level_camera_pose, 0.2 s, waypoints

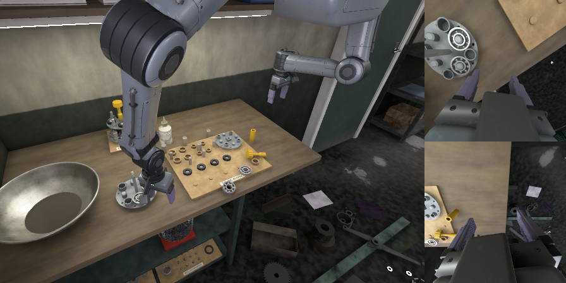R 360 518 1098, 0 100 0, 77 0 64, 94. L -148 620 515, 5 98 18, 95 1 -30, 68. Base. Camera 1519, 2 60 80, 100 -4 0
R590629525500600500577500564094 L463655379505598518595501470068 B500500500

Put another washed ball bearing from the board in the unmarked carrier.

L476655376504597522597501477068
